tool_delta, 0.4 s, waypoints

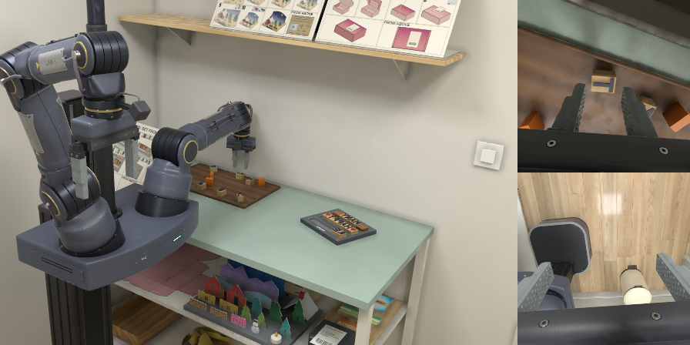R -248 391 944, 0 100 0, -51 0 -86, 110. L -37 828 2225, 0 100 0, 95 -1 -33, 38. Base. Camera 892, 2 36 93, 100 -5 0

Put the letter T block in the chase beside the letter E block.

R500500500 L501500526 B500500500
